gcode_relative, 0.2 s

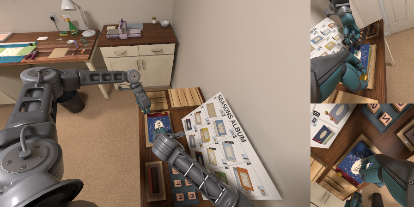R 407 252 94, 47 84 -26, -12 -23 -96, 0, tips 33 78 94, 29 110 121, 5 40 64, -10 37 58. L 419 392 58, 0 1 -100, 7 100 1, 18, tips 15 -30 124, 23 -63 125, 6 -63 125, -10 -42 57. Base. Head 48 55. Camera 209 54 686, 39 43 -82, 74 -67 0

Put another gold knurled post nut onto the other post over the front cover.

T2 G91 G1 X4.3 Y-5.0 Z-0.3 A-0.3 B-0.2 C8.3 S3.0
